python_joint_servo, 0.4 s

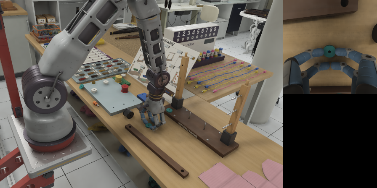R joints 9 35 128 0 17 -99, 687 -68 -3, 0 0 -100, 0 100 0, 23, tips 18 -20 130, 18 19 130, -18 9 128, -18 -8 128. Torso joints 440. Base. Camera 119 -678 648, 54 67 -51, 81 -59 8
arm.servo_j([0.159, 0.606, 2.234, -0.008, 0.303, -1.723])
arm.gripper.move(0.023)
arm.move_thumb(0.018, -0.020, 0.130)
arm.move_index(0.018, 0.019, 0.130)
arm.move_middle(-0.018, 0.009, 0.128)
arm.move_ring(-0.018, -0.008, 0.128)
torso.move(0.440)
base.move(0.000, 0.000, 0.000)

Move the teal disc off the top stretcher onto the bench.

arm.servo_j([0.159, 0.607, 2.235, -0.007, 0.299, -1.724])
arm.gripper.move(0.030)
arm.move_thumb(0.018, -0.025, 0.130)
arm.move_index(0.018, 0.024, 0.130)
arm.move_middle(-0.018, 0.014, 0.128)
arm.move_ring(-0.018, -0.013, 0.128)
